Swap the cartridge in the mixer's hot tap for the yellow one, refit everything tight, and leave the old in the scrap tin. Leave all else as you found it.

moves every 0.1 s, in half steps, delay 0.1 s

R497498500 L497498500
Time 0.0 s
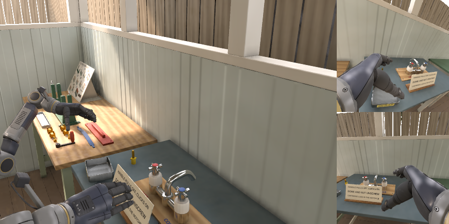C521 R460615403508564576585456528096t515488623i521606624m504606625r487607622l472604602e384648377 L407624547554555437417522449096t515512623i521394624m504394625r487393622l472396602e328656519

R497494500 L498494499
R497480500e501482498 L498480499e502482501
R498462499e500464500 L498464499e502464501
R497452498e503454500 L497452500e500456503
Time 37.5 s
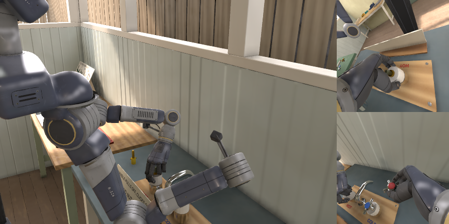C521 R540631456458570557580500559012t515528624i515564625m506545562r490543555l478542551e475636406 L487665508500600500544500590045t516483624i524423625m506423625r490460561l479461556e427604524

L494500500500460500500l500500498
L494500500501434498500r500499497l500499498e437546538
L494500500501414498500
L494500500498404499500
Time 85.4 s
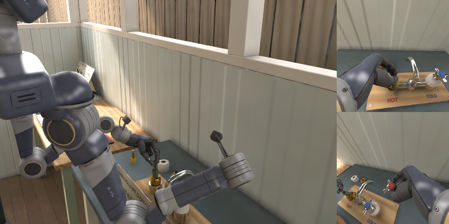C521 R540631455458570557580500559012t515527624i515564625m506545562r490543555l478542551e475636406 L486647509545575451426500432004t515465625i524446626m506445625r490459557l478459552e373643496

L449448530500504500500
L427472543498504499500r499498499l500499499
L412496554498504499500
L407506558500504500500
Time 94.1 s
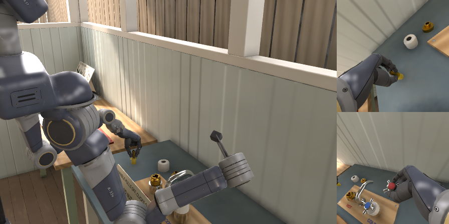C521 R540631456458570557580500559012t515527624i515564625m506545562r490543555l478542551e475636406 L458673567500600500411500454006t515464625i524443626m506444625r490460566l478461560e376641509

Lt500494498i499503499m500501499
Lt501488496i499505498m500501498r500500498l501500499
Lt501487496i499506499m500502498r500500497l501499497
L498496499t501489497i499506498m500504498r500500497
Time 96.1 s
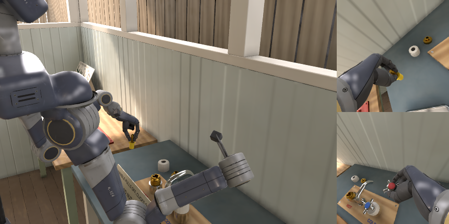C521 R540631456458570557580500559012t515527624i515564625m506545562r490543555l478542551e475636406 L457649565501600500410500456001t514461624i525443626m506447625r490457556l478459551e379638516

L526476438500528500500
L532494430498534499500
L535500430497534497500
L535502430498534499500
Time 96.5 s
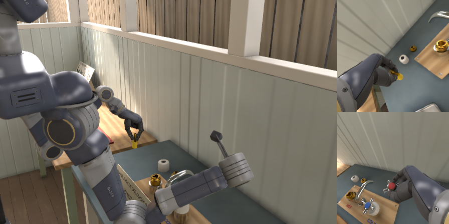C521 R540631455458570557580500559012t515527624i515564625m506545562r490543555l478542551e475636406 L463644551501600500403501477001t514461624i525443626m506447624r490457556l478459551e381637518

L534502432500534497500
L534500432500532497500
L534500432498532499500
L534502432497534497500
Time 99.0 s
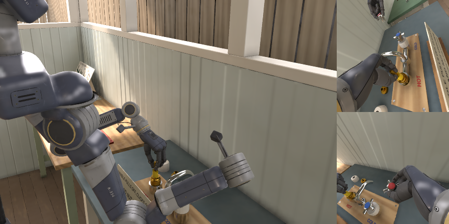C521 R540631455458570557580500559012t515527624i515564625m506545562r490543555l478542551e475636406 L486654508502600496415504552001t515461624i524443626m506447624r490457556l478459551e394633520

L497508500
L497508500
L497510500
L496510499
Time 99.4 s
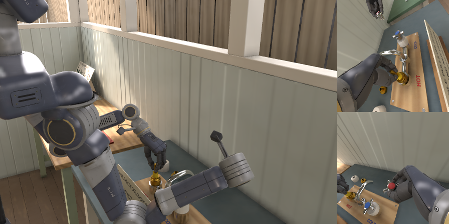C521 R540631455458570557580500559012t515527624i515564625m506545562r490543555l478542551e475636406 L486656508502600496415504552001t515461624i524443626m506447624r490457556l478459551e393634519

L496510499
L497510500
L497506500
hold
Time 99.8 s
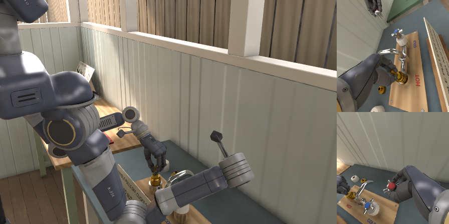C521 R540631455458570557580500559012t515527624i515564625m506545562r490543555l478542551e475636406 L486659508502600496415504552001t515461624i524443626m506447624r490457556l478459551e392634518

hold
L497500500500504500500
L497502500500514500500
L498504499500522500500
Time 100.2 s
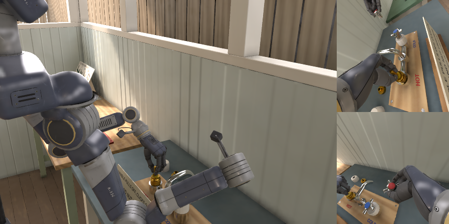C521 R540631455458570557580500559012t515527624i515564625m506545562r490543555l478542551e475636406 L486659508502600496416504554001t515461624i524443626m506447624r490457556l478459551e392634518

L498506499500526500500
L497508500500528500500
L498508499500530500500
L497506500500530500500
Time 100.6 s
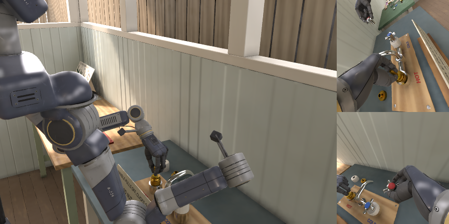C521 R540631455458570557580500559012t515527624i515564625m506545562r490543555l478542551e475636406 L486659508502600496429504570001t516461624i524443626m506447624r490457556l478459551e396631522

L497504500500528500500t502488496m501499501
L497502500500528500500
L496502499500528500500
L496504499500528500500
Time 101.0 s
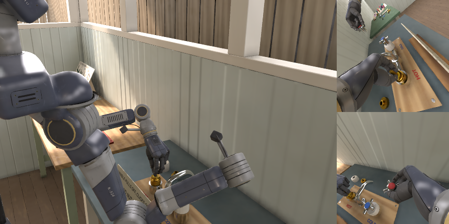C521 R540631455458570557580500559012t515527624i515564625m506545562r490543555l478542551e475636406 L487660508501600495446504584001t516461624i524443626m506447624r490457556l478459551e401628525

L497504497500530500500
L496504499500530500500
L496504499500528500500
L496504499502526501500
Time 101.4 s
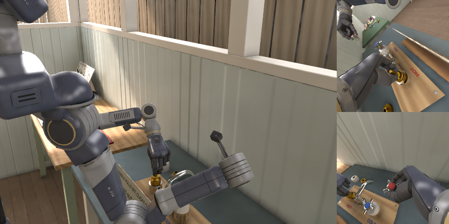C521 R540631455458570557580500559012t515527624i515564625m506545562r490543555l478542551e475636406 L487660508500600495465505594001t517461624i524442626m506448624r490457556l478459551e406623527

L496504499502516501500t499488496m500497501
L496504499499506502500
hold
hold
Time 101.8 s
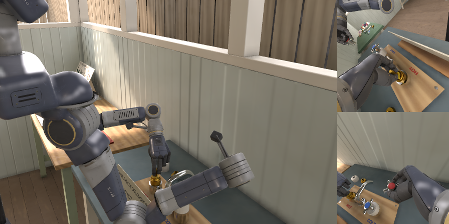C521 R540631455458570557580500559012t515527624i515564625m506545562r490543555l478542551e475636406 L487660508499600495475505597000t517461624i524442626m506449624r490457556l478459551e410620527

L497498500t498491497i498510496m500498501
Lt500497499i499503499m500499500
Lt500501500i500499500
Lt500503500i500498500m500498500
Lt500504500i500498500m500496501
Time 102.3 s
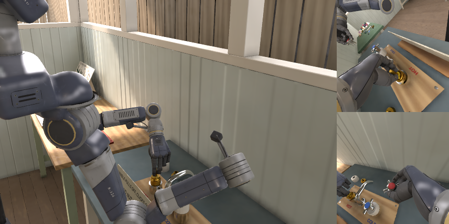C521 R540631455458570557580500559012t515527624i515564625m506545562r490543555l478542551e475636406 L487660509499600495475505597002t518462624i524440626m506449623r490457556l478459551e410620527

Lt500504500i499497500m500495501
Lt499509500i499492499m500486501r500502504l500501502
Lt498508500i500495499m500489501r500501503l501502505
Lr500502507l500501504
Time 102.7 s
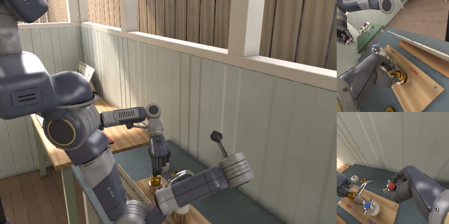C521 R540631455458570557580500559012t515527624i515564625m506545562r490543555l478542551e475636406 L487660508499600495475505597013t517467624i523436626m506441624r490457557l478459552e410620527

Lr500500504
L497496500t499494500i500504500m501503500r500501506l501501505
L496482499503500500500i500505500m501504500l501501504
L496462499t500505500i500496500m500495500r500500502l501500502
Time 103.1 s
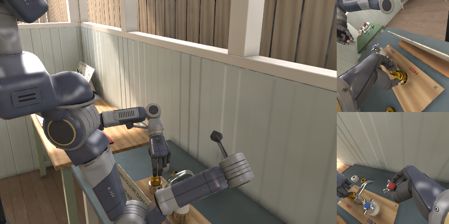C521 R540631455458570557580500559012t515527624i515564625m506545562r490543555l478542551e475636406 L487660508499600495475505597022t515471624i524434625m506435625r490459563l478460557e410620527

L499436502504496501500t500517500i500485500m500485500r500500501l500500501
L505424509506492502500t500519500i500483500m500483500
L518448525504482501500
L528480539503470500500
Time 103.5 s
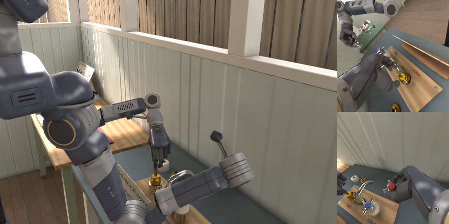C521 R540631455458570557580500559012t515527624i515564625m506545562r490543555l478542551e475636406 L487648509498600498472501596044t515482625i524423625m506424625r490459566l478461560e412617529

L531502547501466498500
L531508547501466498500
L530510546501466498500
L531510544501466498500
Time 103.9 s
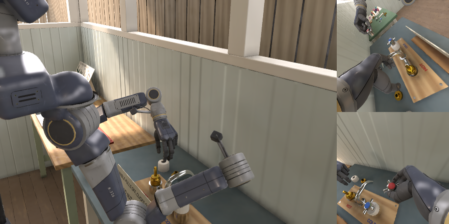C521 R540631456458570557580500559012t515527624i515564625m506545562r490543555l478542551e475636406 L495646519498600499449500586054t515488624i524419625m507419625r490459566l478461560e413615531

L531514544501466498500
L528518542500466497500
L523524535500466497500
L518532528501468498500
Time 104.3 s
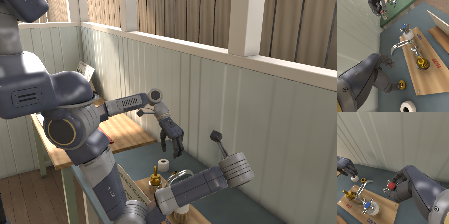C521 R540631455458570557580500559012t515527624i515564625m506545562r490543555l478542551e475636406 L502650529499600499429500570054t515488624i524419625m507419625r490459566l478461560e414614531

L513542522501468498500
L510548516501466498500
L507550514501468498500e486518491
L505546509501472498500e488514493
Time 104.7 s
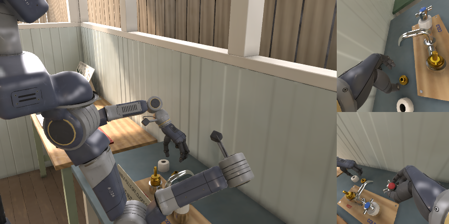C521 R540631455458570557580500559012t515527624i515564625m506545562r490543555l478542551e475636406 L506659534500600499413500549054t515488624i524419625m507419625r490459566l478461560e412617529

L504536508501478498500e494512492
L500524506501484498500
hold
L497500500
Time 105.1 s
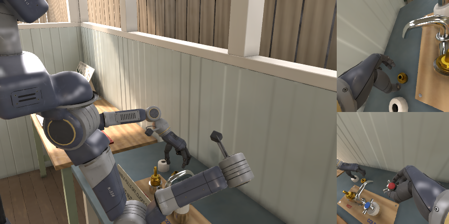C521 R540631455458570557580500559012t515527624i515564625m506545562r490543555l478542551e475636406 L508668536500600500406500533054t515488624i524419625m507419625r490459566l478461560e409620528

L497498500500500500500
hold
L497500500
L497518500
L497536500
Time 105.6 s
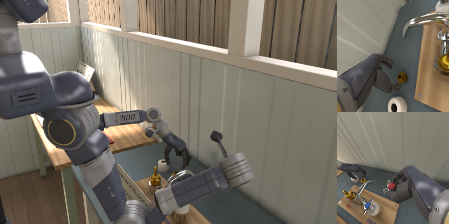C521 R540631455458570557580500559012t515527624i515564625m506545562r490543555l478542551e475636406 L508669536500600500405500533054t515488624i524419625m507419625r490459566l478461560e409620528

L496546499
L496546499
L496536499
L496524499
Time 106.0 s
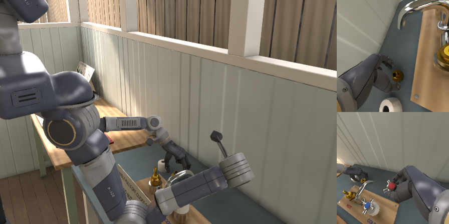C521 R540631455458570557580500559012t515527624i515564625m506545562r490543555l478542551e475636406 L508679536500600500406500533054t515488624i524419625m507419625r490459566l478461560e410621526

L496510499
Rt504538483 L497502500
hold
Lt500490500i500508500m500508500
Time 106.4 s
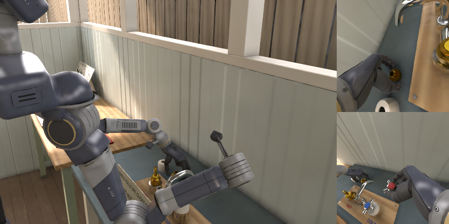C521 R540631455458570557580500559012t514527624i515564625m506545562r490543555l478542551e475636406 L508681536500600500405500533054t515488624i524419625m507419625r490459566l478461560e410621525

Lt500486500i500512500m500512500
Li500512500m500512500
Lt500496499i500501500m500501500r500500499l501500499
Lt501488497i499503499m499503498r500500497l501499498
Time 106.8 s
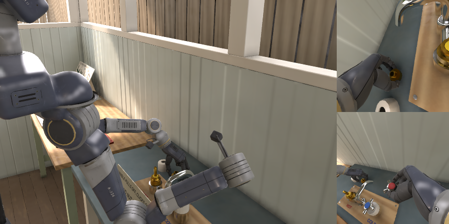C521 R540631455458570557580500559012t513528624i515564625m506545562r490543555l478542551e475636406 L508681536500600500405500533036t515480625i524429626m507428626r490459566l478461560e411621525

Lt502480495i498506498m499506497l501500497
Lt502481495i499509498m500509497r500500497l501500497
Lt501480495i499512498m500512497r500500497l501500497
Lr500500497
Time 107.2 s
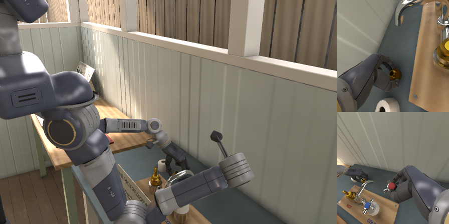C521 R540631455458570557580500559012t513528624i515564625m506545562r490543555l478542551e475636406 L508681536500600500405500533034t516476624i524427625m506427625r490460563l479461556e411621525

Lr500500497l500500498
Lr500499497l500500498
Rt506538483i507463480
Lr500499497l500499498
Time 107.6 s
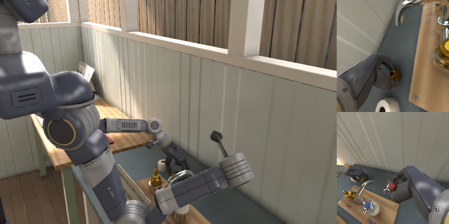C521 R540631455458570557580500559012t513528624i515564625m506545562r490543555l478542551e475636406 L508681536500600500405500533034t515477624i524428626m506428625r490459559l479461554e411621525

L494498500
hold
Lr500499499l500499499
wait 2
L497478500500492500500
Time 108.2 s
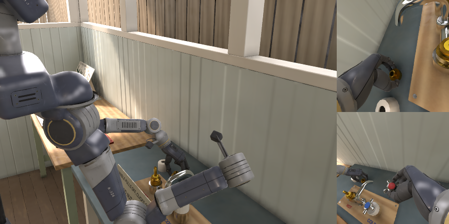C521 R540631455458570557580500559012t513528624i516564625m506545562r490543555l478542551e475636406 L507681536500600500405500533034t515477624i524428626m506428625r490458557l478459551e410622525

Rt507538483 L497454500500484500500
L497430500500476500500
L496416499500470500500
L494410495500468500500
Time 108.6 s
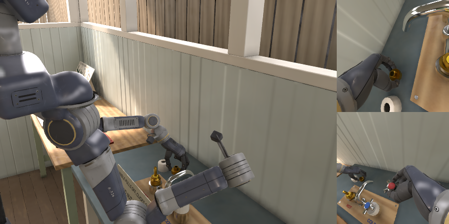C521 R540631455458570557580500559012t514528624i516564625m506545562r490543555l478542551e475636406 L508672536500600500402500522034t515477624i524429626m506428625r490458556l478459551e408623526

L491412489500466500500
L482424477500464500500
L473440464500464500500
L462456449500466500500
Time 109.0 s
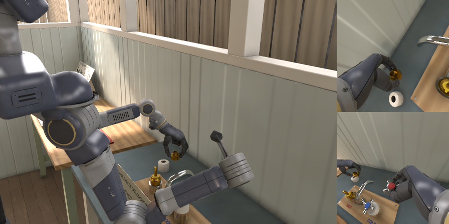C521 R540631455458570557580500559012t514527624i516564625m506545562r490543555l478542551e475636406 L506653534500600500400500496034t515477624i524429626m506428625r490458556l478459551e405625525

L452468436499466502500e482522477
L445480428499466502500e481524473
L444486424500466500500
L445494428500466500500
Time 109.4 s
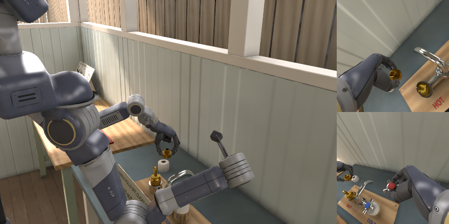C521 R540631455458570557580500560012t514527624i516564625m506545562r490543555l478542551e475636406 L496646521501600500405501469034t515477624i524429626m506428625r490458556l478459551e401630520

L452504436499466502500
L469524459499468502500
Rt507539482 L486542483500474503500
L495548496500484503500
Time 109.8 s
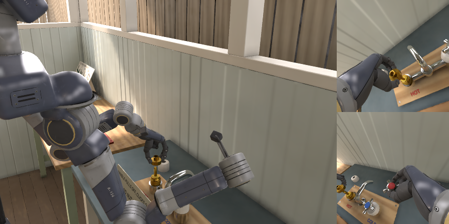C521 R540631455458570557580500559012t514527624i516564625m506545562r490543555l478542551e475636406 L487647508501600500416501446034t515477624i524429626m506428625r490458556l478459551e398635512

L497546500
L497542500500498500500
L497538500
L497528497
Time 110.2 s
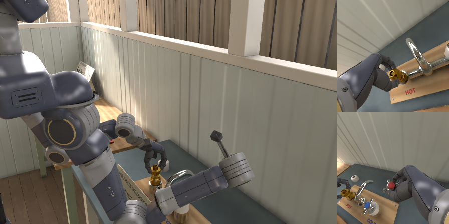C521 R540631456458570557580500559012t516528624i516564625m506545562r490543555l478542551e475636406 L487657508500600500421500439034t515477624i524429626m506428625r490458556l478459551e395637509

L496518499
L497508500
hold
hold
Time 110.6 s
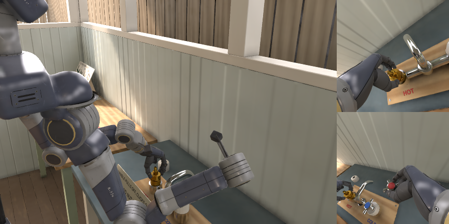C521 R540631455458570557580500559012t516528624i516564625m506545562r490543555l478542551e475636406 L487662507500600501421501439033t515477624i524429626m506428625r490458556l478459551e393638508

hold
L496502502500516500500t502475493i498512497m500513495r500499499l500499500
L497502503500536500500t502474492i498513496m500514495
L497504503499564502500t501473492
